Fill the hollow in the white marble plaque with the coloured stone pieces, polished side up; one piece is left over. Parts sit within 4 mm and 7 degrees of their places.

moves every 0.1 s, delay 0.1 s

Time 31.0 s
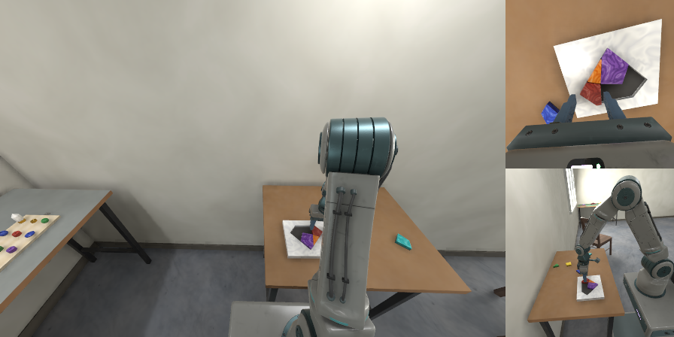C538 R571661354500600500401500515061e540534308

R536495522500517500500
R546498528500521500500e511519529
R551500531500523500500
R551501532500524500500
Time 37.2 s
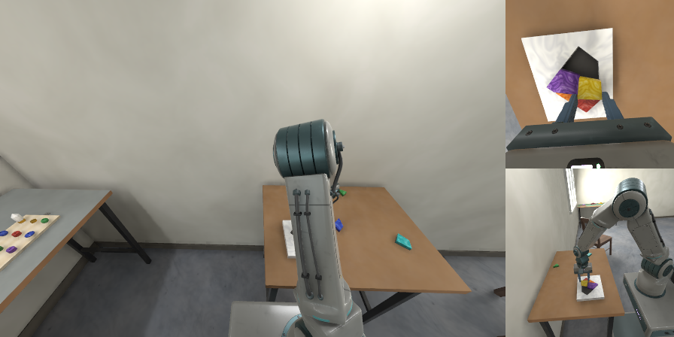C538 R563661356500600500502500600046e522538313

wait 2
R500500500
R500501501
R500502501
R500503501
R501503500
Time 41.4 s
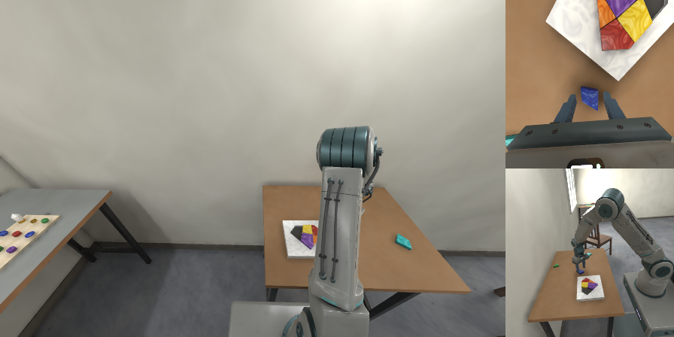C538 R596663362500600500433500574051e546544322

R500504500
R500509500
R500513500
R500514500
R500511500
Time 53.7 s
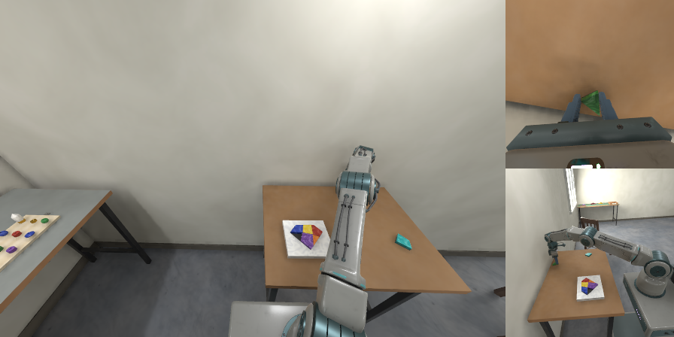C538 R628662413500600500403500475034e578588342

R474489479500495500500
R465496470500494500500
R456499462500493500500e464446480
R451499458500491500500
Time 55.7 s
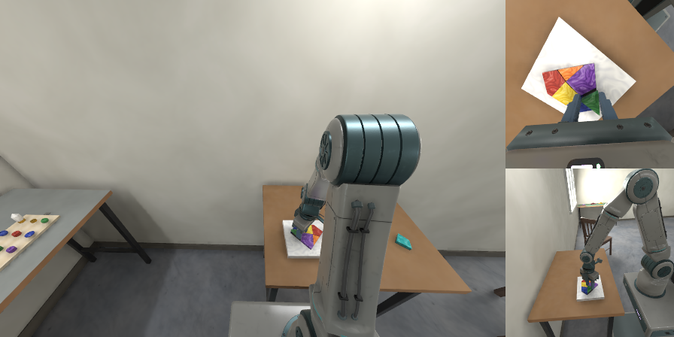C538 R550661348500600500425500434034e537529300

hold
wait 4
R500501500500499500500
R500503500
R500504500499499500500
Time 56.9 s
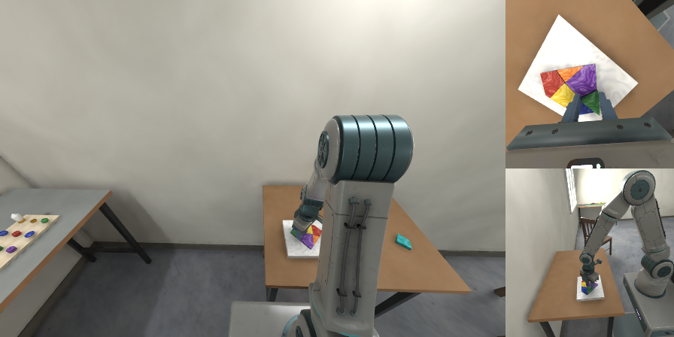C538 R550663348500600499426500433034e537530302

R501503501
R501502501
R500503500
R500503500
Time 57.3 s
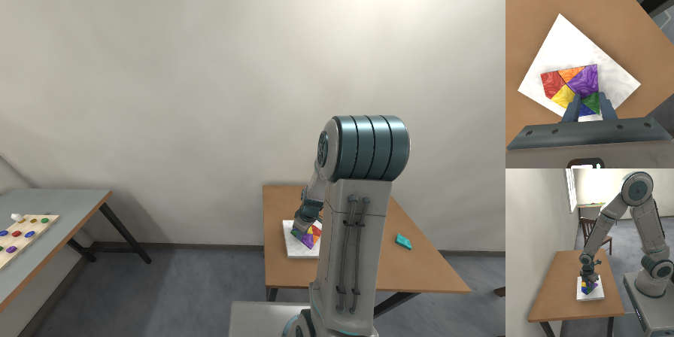C538 R551664348500600499426500433034e538531303

R500503500
R499503500
hold
hold
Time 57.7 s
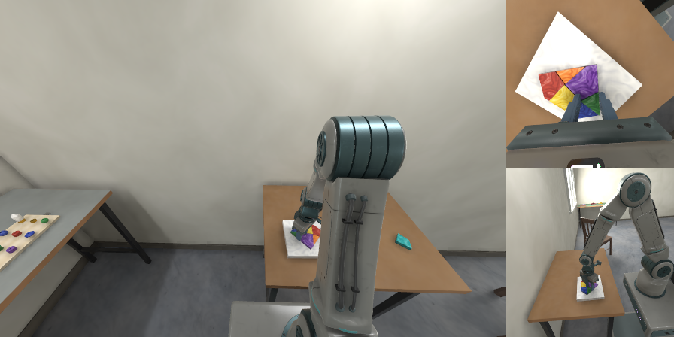C538 R551666348500600499425500433034e538532304

R500500500
hold
R500500500500500500510
R500500500500500500505
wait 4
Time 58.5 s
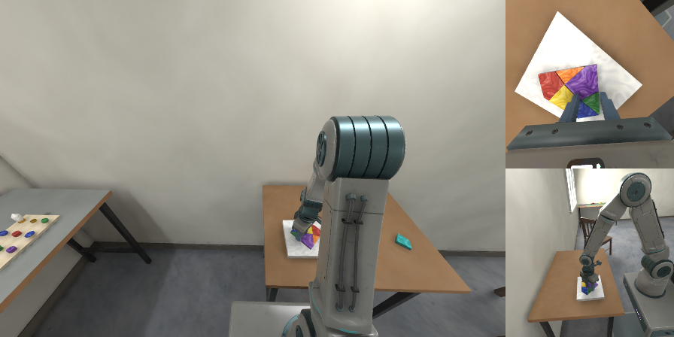C538 R550666348500600499426500433039e538532304

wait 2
R500495500
R500487500
R500474500
R500464500500500500540
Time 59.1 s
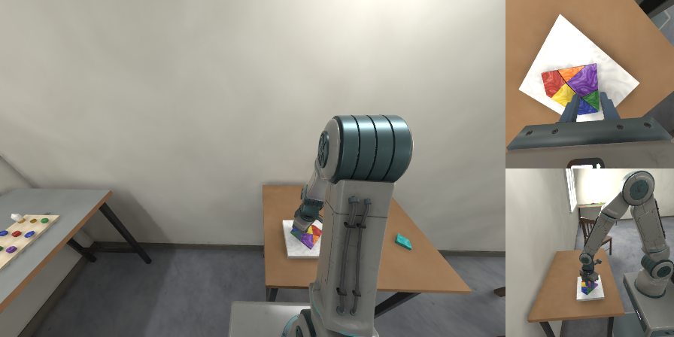C538 R550662348500600499425500433039e537530302

R501458499500500500540
R500457499500500500540
R500458500500500500531
R500462500
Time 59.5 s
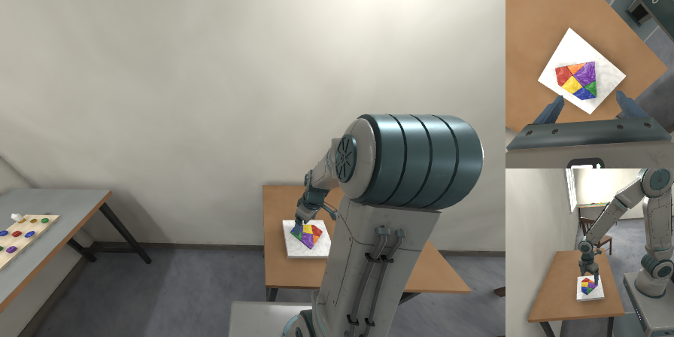C538 R550644348500600500426500433110e537525288

R501472501
R500483500
R500492500
hold
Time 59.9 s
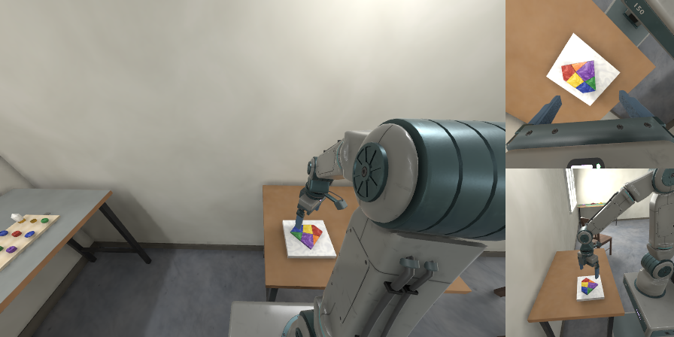C538 R550633348500600500426500433110e537523278

hold
hold
hold
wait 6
R500500500501500500500
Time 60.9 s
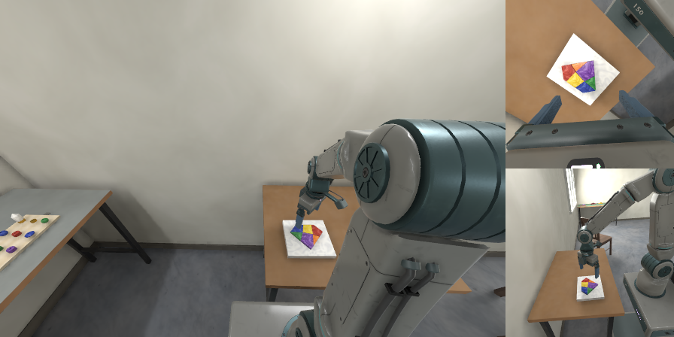C538 R551633348500600499426500433110e537523278

hold
hold
hold
hold
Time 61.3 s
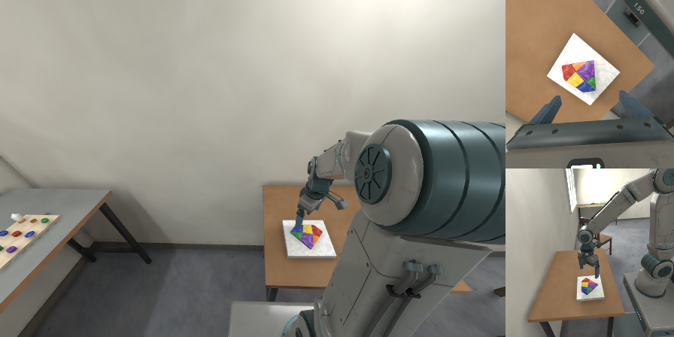C538 R551633348500600500426500433110e538523278

hold
hold
hold
hold
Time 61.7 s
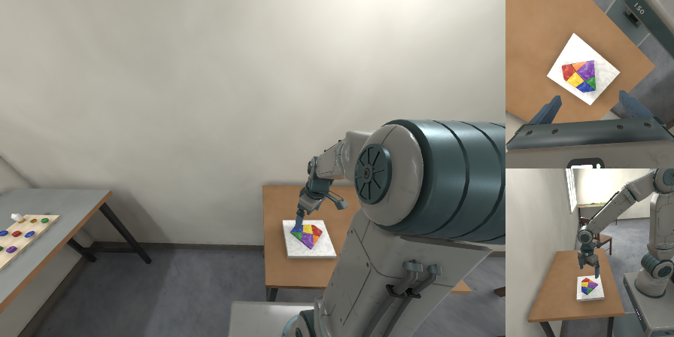C538 R551633348500600500426500433110e538523278

hold
hold
hold
hold
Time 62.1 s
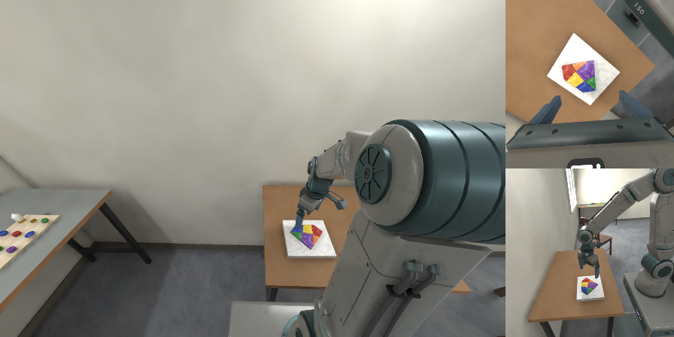C538 R551633348500600500426500433110e538523278

done
